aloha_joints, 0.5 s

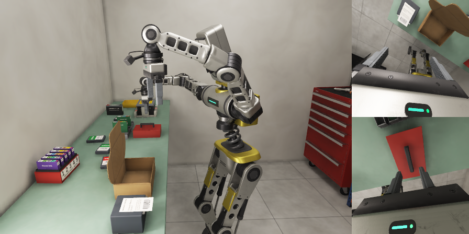R joints 4 97 -1 94 -83 93 24, 355 -516 178, 0 0 -100, -35 -94 0, 45. L joints 142 24 -131 49 -47 111 -165, 489 277 452, 0 0 -100, 0 -100 0, 110. Torso joints 441. Base. Camera 685 1064 635, -31 -90 -30, -94 33 -3
[2.481, 0.426, -2.286, 0.852, -0.813, 1.934, -2.876, 1.00, 0.070, 1.688, -0.012, 1.647, -1.449, 1.621, 0.427, 0.41, 0.441, 0.000, 0.000, 0.000]

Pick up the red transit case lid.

[2.481, 0.426, -2.286, 0.853, -0.813, 1.933, -2.876, 1.00, -0.106, 1.650, 0.027, 1.649, -1.498, 1.486, 0.433, 0.41, 0.441, 0.000, 0.000, 0.000]
